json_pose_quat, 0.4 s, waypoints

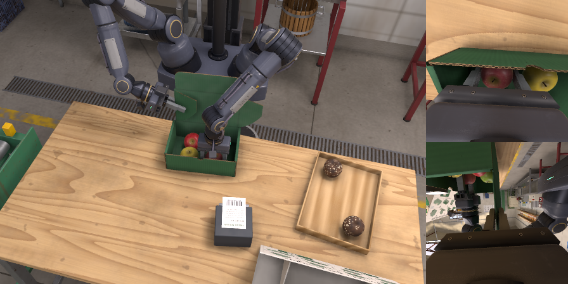R 370 -62 167, 0 94 -34, -100 -1 -2, 8. L 486 77 36, 0 1 -100, 3 -100 -1, 65. Base. Camera 1391 217 1246, -63 -10 -77, -18 98 2
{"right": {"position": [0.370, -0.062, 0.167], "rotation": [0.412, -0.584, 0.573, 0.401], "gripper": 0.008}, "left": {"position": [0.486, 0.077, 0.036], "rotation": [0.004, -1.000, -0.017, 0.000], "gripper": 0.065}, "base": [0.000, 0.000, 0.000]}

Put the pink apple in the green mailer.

{"right": {"rotation": [0.411, -0.586, 0.572, 0.401], "gripper": 0.007}, "left": {"position": [0.486, 0.077, 0.035], "rotation": [0.002, -1.000, -0.016, 0.000], "gripper": 0.080}}
